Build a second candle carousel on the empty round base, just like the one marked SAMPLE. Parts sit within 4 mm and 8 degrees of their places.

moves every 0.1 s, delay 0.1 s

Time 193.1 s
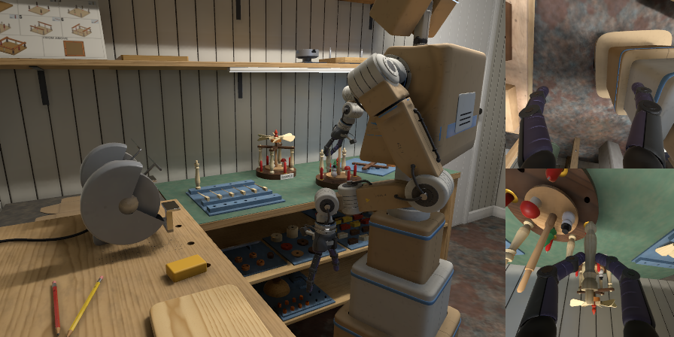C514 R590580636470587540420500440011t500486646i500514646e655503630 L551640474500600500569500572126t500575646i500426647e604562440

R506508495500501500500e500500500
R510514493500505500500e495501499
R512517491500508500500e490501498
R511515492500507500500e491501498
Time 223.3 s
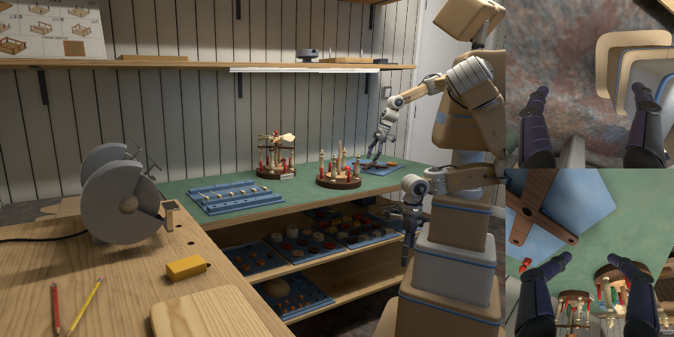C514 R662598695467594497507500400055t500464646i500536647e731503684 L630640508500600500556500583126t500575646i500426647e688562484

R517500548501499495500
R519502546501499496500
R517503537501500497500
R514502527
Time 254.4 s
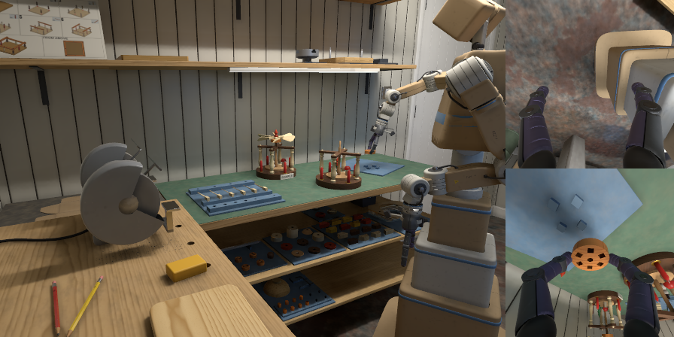C514 R660589703469595504488500401051t500467646i500534646e727498684 L630640508500600500556500583126t500575646i500426647e688562484

R465475466499491500500
R465474465499490500500
R465474465500491500500e469483493
R466473464500491500500e468482491
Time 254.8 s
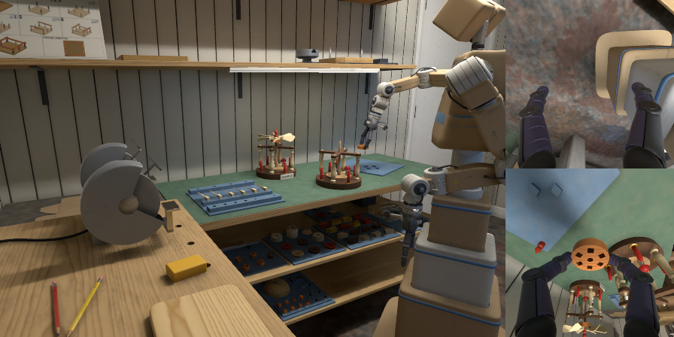C514 R646579690469595500500500400051t500467646i500534646e716493683 L630640508500600500556500583126t500575646i500426647e688562483

R467473465500491500500
R467474464499492500500
R465475464500492500500
R464477463500492500500
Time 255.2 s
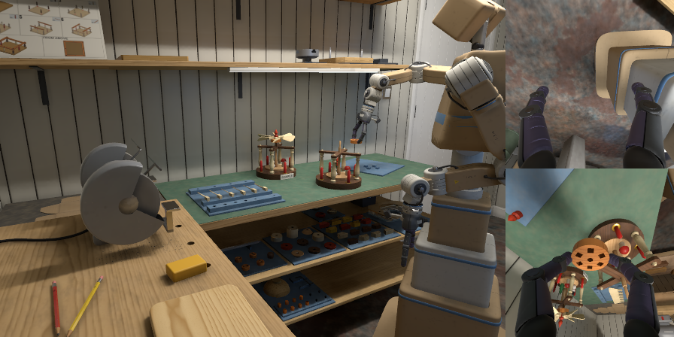C514 R631569676469595496512500401051t500467646i500534646e703487678 L630640508500600500556500583126t500575646i500426647e688562483

R464479463500492500500
R465481463500493500500
R467484465500494500500
R470486468500496501500
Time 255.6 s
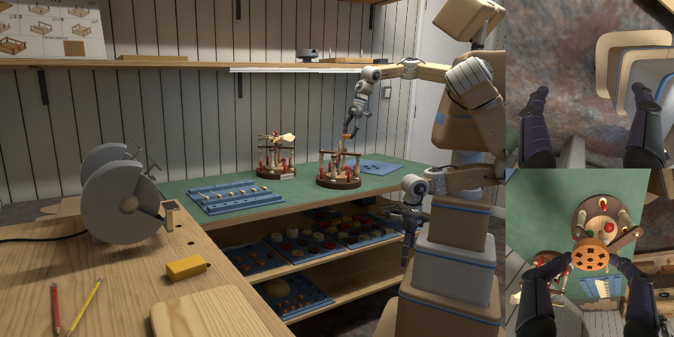C514 R616562661470595493523500403051t500467646i500534646e688483669 L630640508500600500556500583126t500575646i500426647e688562483

R477489475500498501500
R484492482
R492495491
hold
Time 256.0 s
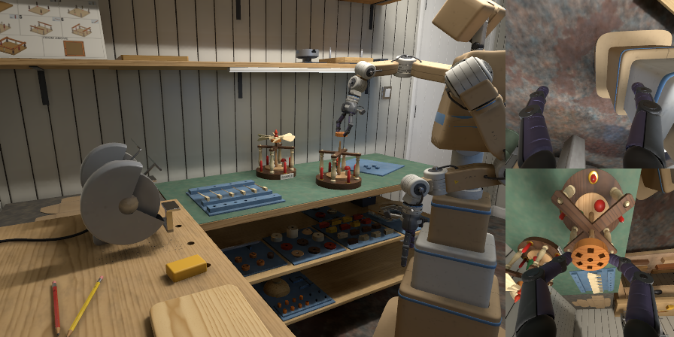C514 R607558652470595492525500403051t500467646i500534646e681482662 L630640508500600500556500583126t500575646i500426647e688562483

hold
hold
R501499499
hold
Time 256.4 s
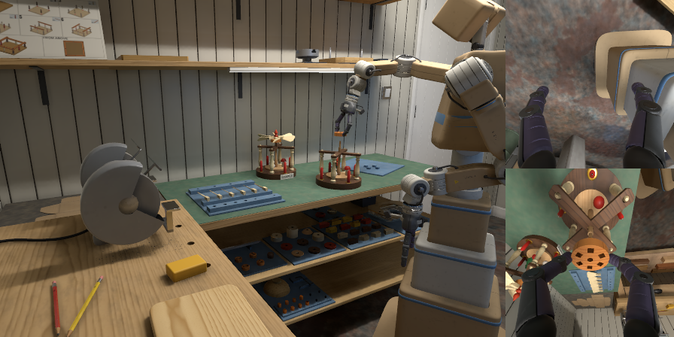C514 R607558652470595492525500403051t500467646i500534646e681482662 L630640508500600500556500583126t500575646i500426647e688562483

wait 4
R502499500
hold
hold
hold
R501503500
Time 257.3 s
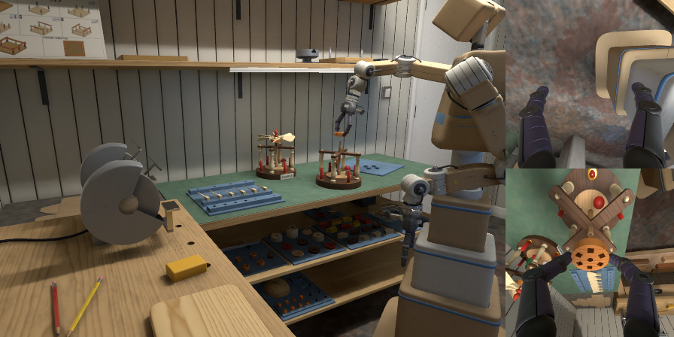C514 R607558652470595492525500403051t500467646i500534646e681482662 L630640508500600500556500583126t500575646i500426647e688562483

R501507500
R501510500
R502510499
R501508499
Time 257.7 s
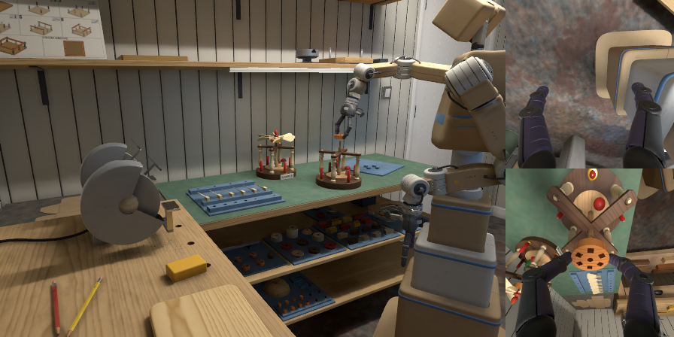C514 R607562652470595492525500403051t500467646i500534646e681485663 L630640508500600500556500583126t500575646i500426647e688562483

R501505499501500500500
R501503499
R501502499
R501503500
